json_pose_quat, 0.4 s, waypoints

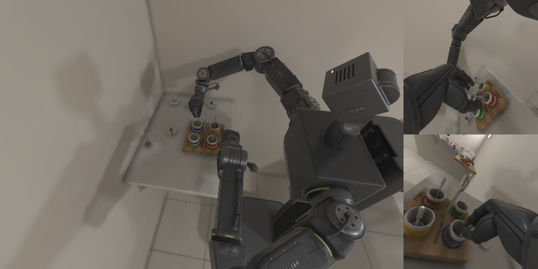R 508 -308 112, -5 23 -97, 30 93 20, 8, tips 12 27 104, 18 45 105, 3 51 106, -10 39 102, -23 40 92. L 346 -45 231, 16 -36 -92, 13 93 -34, 33, tips 13 -17 104, 18 -62 105, 3 -62 106, -10 -62 102, -23 -64 91. Camera 387 398 804, 9 -64 -77, -99 -15 1
{"right": {"position": [0.508, -0.308, 0.112], "rotation": [0.042, -0.148, -0.982, -0.110], "gripper": 0.008, "thumb": [0.012, 0.027, 0.104], "index": [0.018, 0.045, 0.105], "middle": [0.003, 0.051, 0.106], "ring": [-0.010, 0.039, 0.102], "little": [-0.023, 0.040, 0.092]}, "left": {"position": [0.346, -0.045, 0.231], "rotation": [0.092, 0.048, 0.979, -0.177], "gripper": 0.033, "thumb": [0.013, -0.017, 0.104], "index": [0.018, -0.062, 0.105], "middle": [0.003, -0.062, 0.106], "ring": [-0.010, -0.062, 0.102], "little": [-0.023, -0.064, 0.091]}}

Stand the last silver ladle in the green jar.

{"right": {"position": [0.508, -0.308, 0.114], "gripper": 0.033, "thumb": [0.012, 0.017, 0.104], "index": [0.018, 0.062, 0.105], "middle": [0.003, 0.062, 0.106], "ring": [-0.010, 0.060, 0.102], "little": [-0.023, 0.063, 0.092]}, "left": {"middle": [0.003, -0.063, 0.106]}}
